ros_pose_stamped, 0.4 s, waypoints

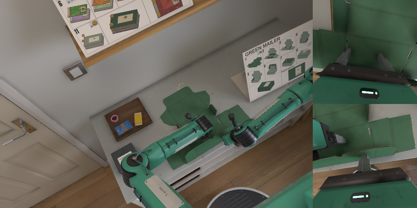R 462 -93 49, 43 0 -90, 0 -100 0, 0. L 536 25 16, 13 0 -99, 1 -100 0, 84. Base. Camera 181 282 1186, 48 -12 -87, -47 -87 -14
right_pose: {position: {x: 0.4616, y: -0.0926, z: 0.0486}, orientation: {x: -0.975, y: 0.000, z: -0.222, w: 0.002}}
right_gripper: {position: 0.0000}
left_pose: {position: {x: 0.5358, y: 0.0248, z: 0.0158}, orientation: {x: -0.998, y: -0.007, z: -0.067, w: 0.001}}
left_gripper: {position: 0.0838}
base: {forward: 0.0000, left: 0.0000, turn_left: 0.000}

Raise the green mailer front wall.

right_pose: {position: {x: 0.4181, y: -0.1413, z: 0.0371}, orientation: {x: -0.974, y: 0.000, z: -0.226, w: 0.001}}
left_pose: {position: {x: 0.5335, y: 0.0266, z: 0.0067}, orientation: {x: -0.998, y: -0.002, z: -0.066, w: 0.005}}
left_gripper: {position: 0.0842}
base: {forward: -0.0002, left: -0.0001, turn_left: 0.000}
